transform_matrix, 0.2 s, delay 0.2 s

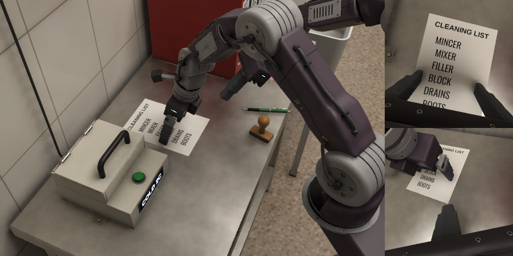R 492 234 84, 12 56 -82, 98 -21 0, 0. L 495 387 16, 19 19 -96, 71 -71 0, 104. Camera -244 612 856, 63 -24 -74, -36 -93 0
right matrix: 0.173 0.977 0.121 0.492 0.798 -0.212 0.564 0.234 0.577 -0.001 -0.817 0.084; gripper: 0.000
left matrix: 0.682 0.707 0.188 0.495 0.681 -0.707 0.189 0.387 0.267 0.000 -0.964 0.016; gripper: 0.104

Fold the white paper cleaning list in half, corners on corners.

right matrix: 0.174 0.977 0.120 0.492 0.798 -0.211 0.564 0.234 0.576 -0.002 -0.817 0.083
left matrix: 0.643 0.749 0.159 0.497 0.728 -0.663 0.177 0.385 0.238 0.002 -0.971 0.012; gripper: 0.094
